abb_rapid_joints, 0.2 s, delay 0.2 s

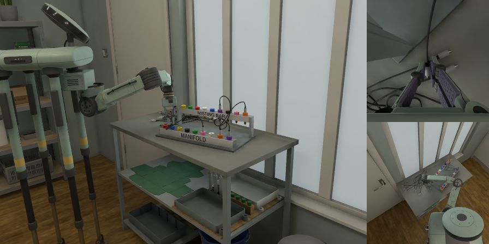R joints 25 112 -94 112 -74 91 166, 624 183 825, 3 -22 -97, -99 -14 0, 11. Torso joints 573. Base. Camera 644 -1546 1313, 3 96 -27, 100 -4 -4
MoveAbsJ [25.3,112.4,-94.3,111.8,-73.7,90.7,166.0], vmax, fine, tool0;
g_MoveTo 11.4;
Set_torso [573.4];
Set_base [0.0,0.0,0.0];

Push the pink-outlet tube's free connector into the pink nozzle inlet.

MoveAbsJ [26.0,113.8,-91.0,110.7,-71.3,93.5,165.0], vmax, fine, tool0;
g_MoveTo 0.3;
Set_base [-0.1,0.1,0.0];
